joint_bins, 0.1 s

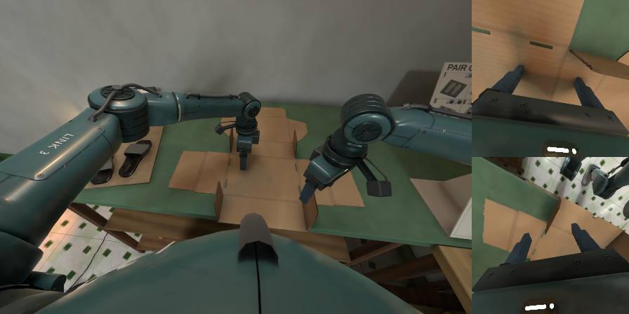R joints 82 51 -83 128 86 -94 39, 348 -173 118, 0 0 -100, -60 80 0, 80. L joints 85 5 -105 60 93 -74 -37, 540 14 15, 0 0 -100, 100 -3 0, 100. Torso joints 412. Base. Head 5 48. Camera 107 7 488, 67 6 -74, 9 -100 0

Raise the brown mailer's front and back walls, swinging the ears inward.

128 117 127 127 127 127 107 185 128 128 128 128 128 128 128 232 128 128 128 128 128 128
